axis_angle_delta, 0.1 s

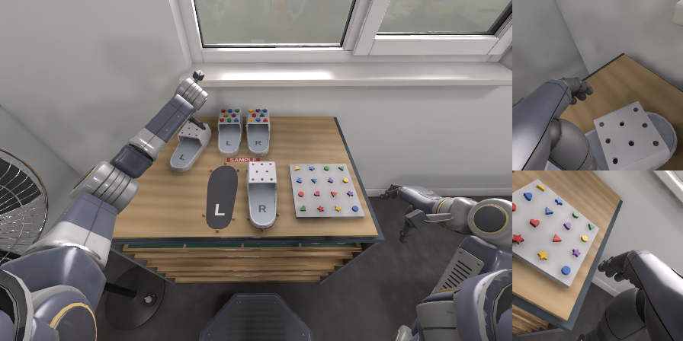R 341 -357 131, 0 0 -100, 100 0 0, 96, tips 15 -12 123, 21 106 124, 4 106 125, -13 107 122, -28 104 102. L 711 259 126, 33 -8 -94, -25 -97 0, 96, tips 15 23 118, 21 -116 118, 4 -117 119, -13 -118 115, -28 -111 97. Base. Head 0 52. Camera 109 -1 623, 61 0 -79, 0 -100 0

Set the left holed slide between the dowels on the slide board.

right position: 0.0 0.0 0.0
left position: 0.0 0.0 0.0; rotation: 0.38 0.35 0.86 0.3; thumb: -0.1 0.0 0.0; index: 0.0 0.0 0.0; middle: 0.0 0.0 0.0; ring: 0.0 0.0 0.0; little: -0.1 -0.3 -0.3
base: 0.0 0.0 0.0
